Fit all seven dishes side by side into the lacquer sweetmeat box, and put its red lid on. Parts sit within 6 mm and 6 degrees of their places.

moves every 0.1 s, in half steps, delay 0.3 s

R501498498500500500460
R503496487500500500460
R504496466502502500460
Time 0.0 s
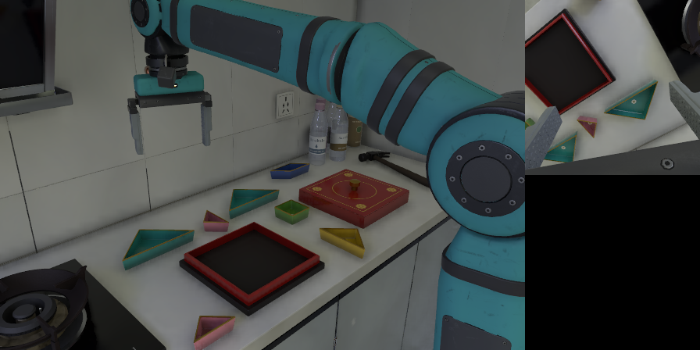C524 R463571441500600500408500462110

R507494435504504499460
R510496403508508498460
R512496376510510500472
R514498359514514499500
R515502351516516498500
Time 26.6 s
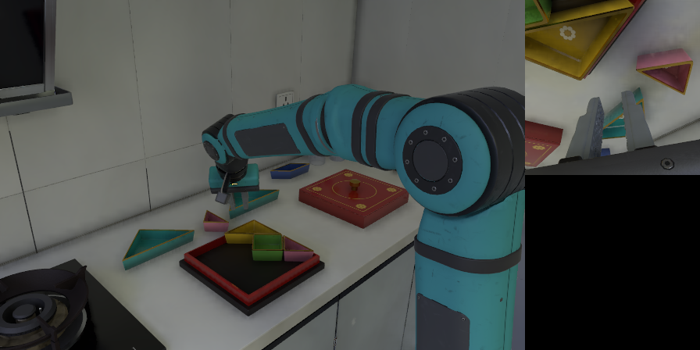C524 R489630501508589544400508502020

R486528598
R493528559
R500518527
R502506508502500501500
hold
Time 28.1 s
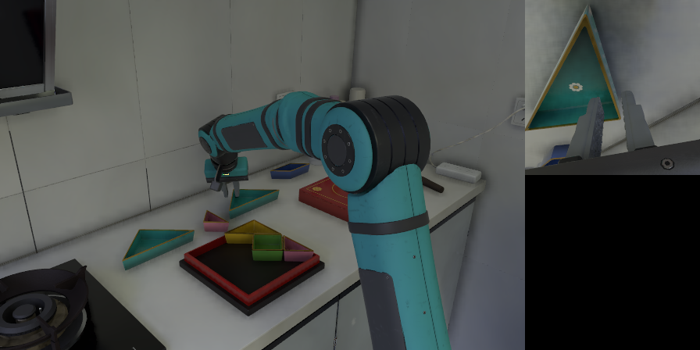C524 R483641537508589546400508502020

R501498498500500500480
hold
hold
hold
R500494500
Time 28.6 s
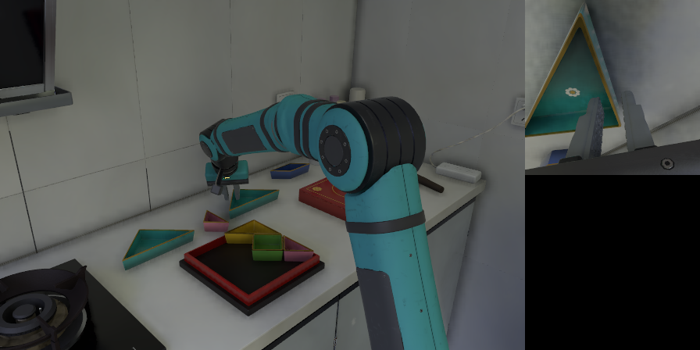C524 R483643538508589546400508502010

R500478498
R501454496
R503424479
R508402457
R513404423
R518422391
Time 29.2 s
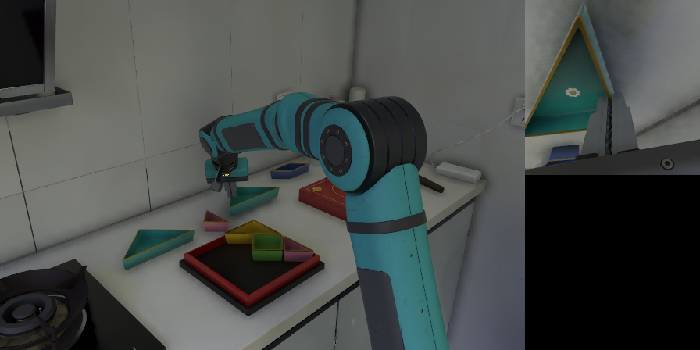C524 R483640538508589546400508502002

R523450367
R526474354
R527488350
R524496349500500498500
R526498348
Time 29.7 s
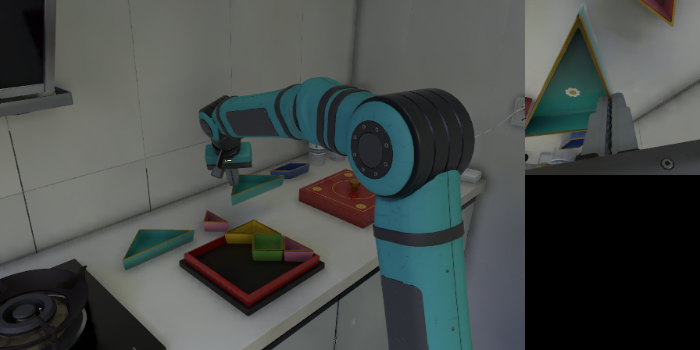C524 R486624520508588546400508502002

R526498348
R526498348
R526498348
R527498350
R525498351
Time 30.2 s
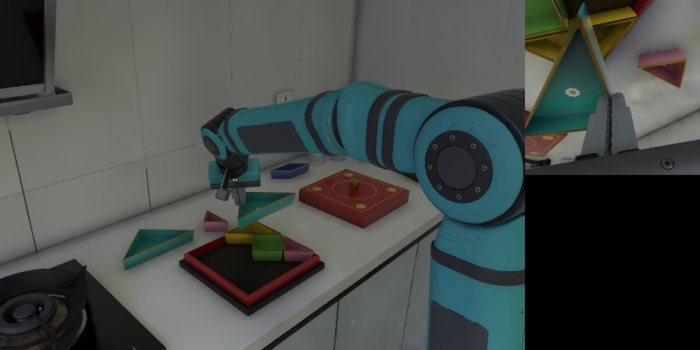C524 R491624489508588547400508502002

R525504359
R522514374
R518528408
R509536442
R504528472
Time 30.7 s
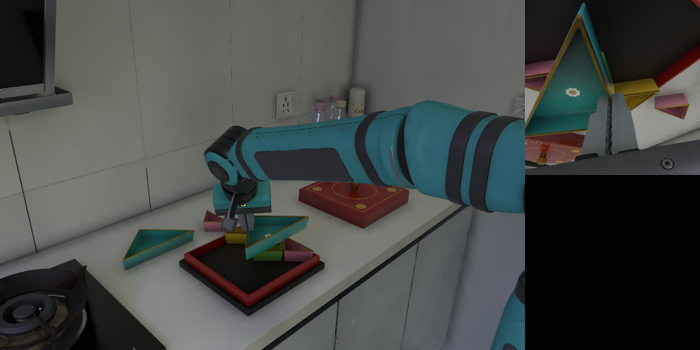C524 R496624459508588547400508502002

hold
R501502496
hold
hold
hold
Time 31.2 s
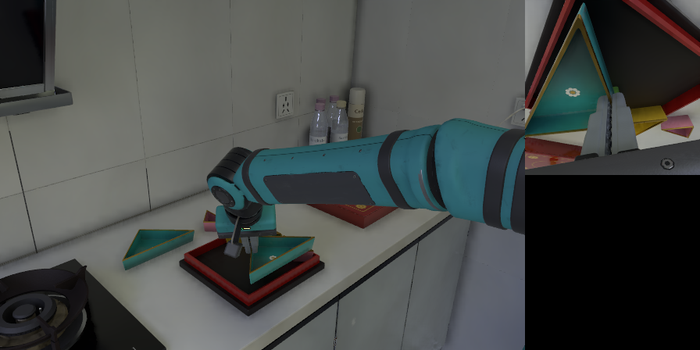C524 R498630449508588546400508502002

hold
hold
R502496500
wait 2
R501500498
R501504498
R501508498
R501510498500502500500
R501512498
R501512498
R501512498
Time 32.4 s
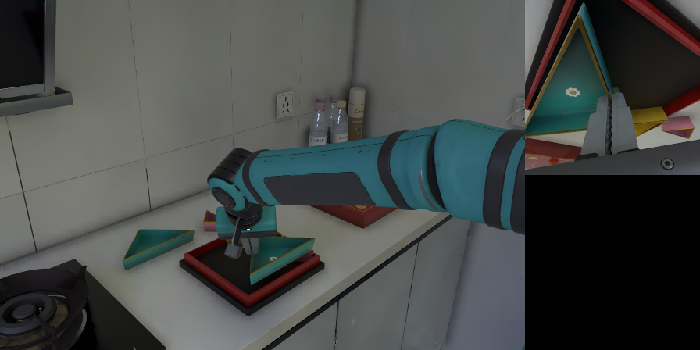C524 R498631449508588546400508502002

R501512498
R501512498
R502512500
R502510500
R502510500
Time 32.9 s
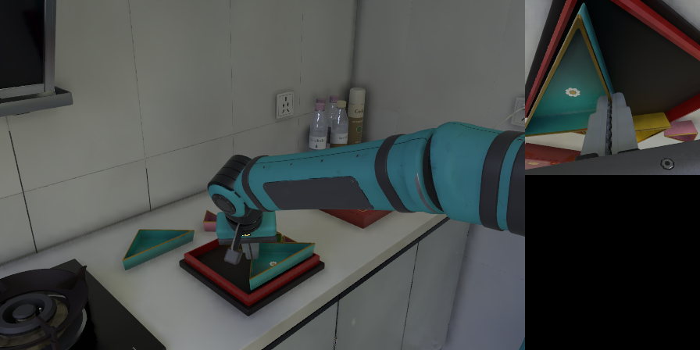C524 R498634449509588546400508503002

R501510498
R501510498
R501510498
R501512498
R501510498
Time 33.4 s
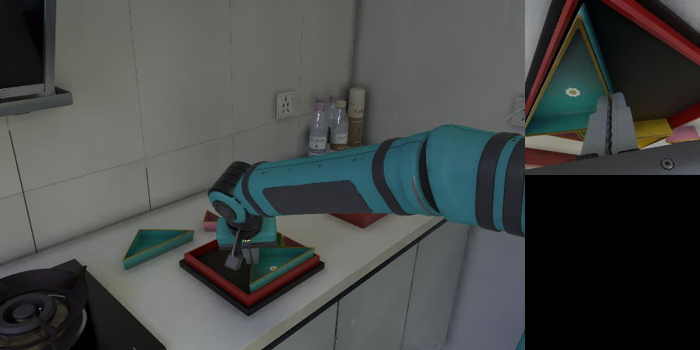C524 R498637449509589546400508503002

hold
hold
hold
R500500500500500500518
hold
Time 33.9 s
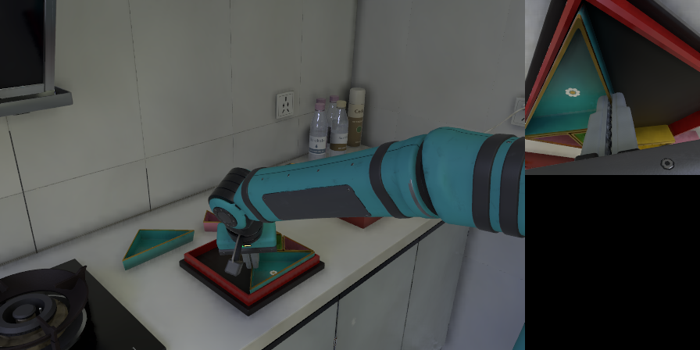C524 R498639449509589546400508503002

hold
hold
R501486494
R499468486
R485452497
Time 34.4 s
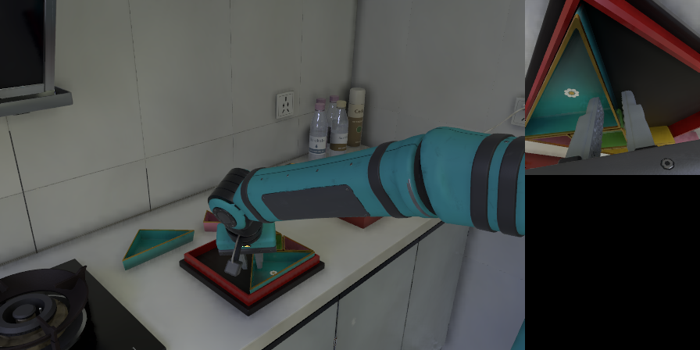C524 R498640449509589546400508503020

R463444527
R442452569
R428470605
R423486627
R421496635498500500500
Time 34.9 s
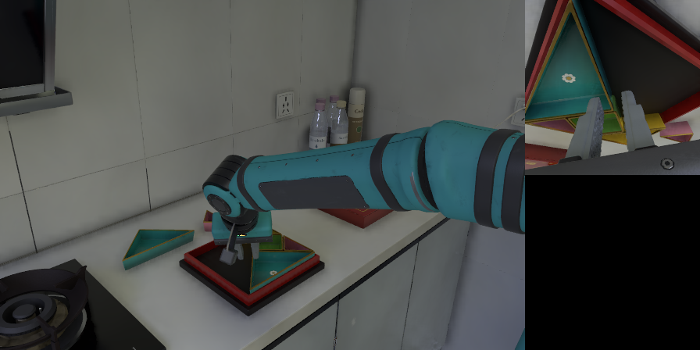C524 R495632450509588546400508503020

R421498637
R421498639
R425500637
R431506629
R445516609
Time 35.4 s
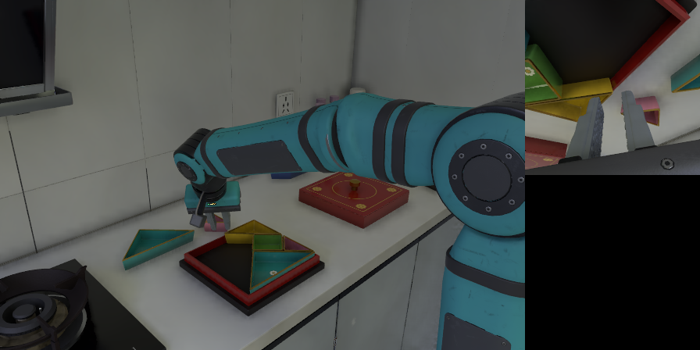C524 R479630476509589544400509503020

R466526582
R485526551500500502500
hold
hold
R500500500
